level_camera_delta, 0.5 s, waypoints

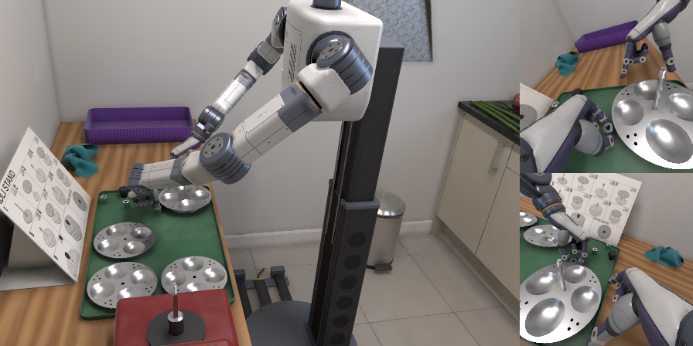R -216 805 1437, 7 93 -35, -98 -1 -20, 71, tips 15 -12 123, 15 103 124, 6 43 74, -10 40 66, -21 39 59. L -281 840 1290, 29 93 21, 58 0 -81, 6, tips 14 -32 124, 15 -62 125, 6 -44 69, -10 -40 61, -21 -40 54. Base. Camera 862, 3 48 88, 100 -6 0

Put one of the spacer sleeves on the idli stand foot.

R500500500500500500499t500500500i500502499m500500499r500500499l500500499 L499467500500498500494t503487496i502513495m500500495r499498496l500499497 B500500500
